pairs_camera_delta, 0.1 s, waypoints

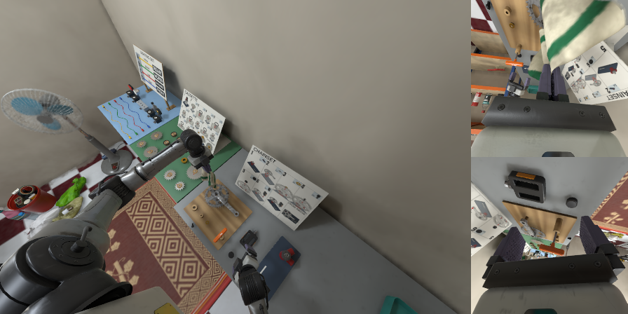R 32 441 691, -12 9 99, -53 84 -14, 94. L -135 56 760, 26 73 63, 73 -58 37, 2. Base. Head 35 57. Camera 949, 0 -54 -84

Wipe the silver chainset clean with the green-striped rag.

R: position x=+1 y=+0 z=-1 rotation rx=+0.0 ry=+0.0 rz=-0.4 | L: position x=+1 y=+1 z=+0 rotation rx=+0.0 ry=-0.4 rz=-0.2 grip=-1 | base forward=+5 left=-1 turn_left=+1.4 | head pan=+0.1 tilt=+0.0
